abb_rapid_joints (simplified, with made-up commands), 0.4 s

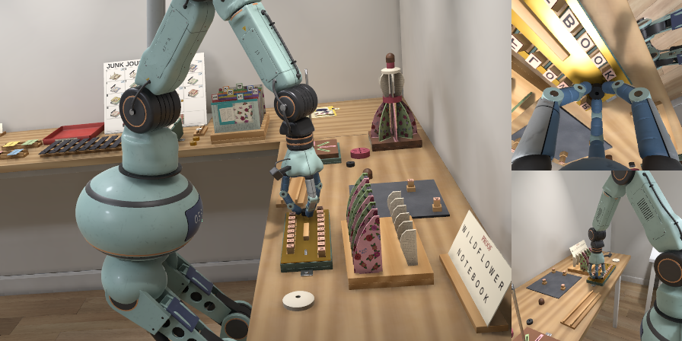R joints 24 22 119 8 30 -147, 361 -173 41, 0 0 -100, -45 89 0, 20, tips 0 -18 147, 16 9 146, -16 9 147. Torso joints 228. Base. Camera 525 -1549 604, -18 93 -31, 98 16 -11
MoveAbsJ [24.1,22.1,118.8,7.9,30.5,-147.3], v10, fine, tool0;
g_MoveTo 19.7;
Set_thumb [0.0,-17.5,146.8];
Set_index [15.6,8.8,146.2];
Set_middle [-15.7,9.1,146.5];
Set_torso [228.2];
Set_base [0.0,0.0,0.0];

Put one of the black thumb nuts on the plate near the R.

MoveAbsJ [24.1,22.2,118.8,7.9,30.4,-147.3], v10, fine, tool0;
g_MoveTo 38.3;
Set_thumb [0.0,-31.3,146.2];
Set_index [24.3,13.5,146.2];
Set_middle [-23.9,13.7,146.6];
Set_base [0.1,0.2,0.0];
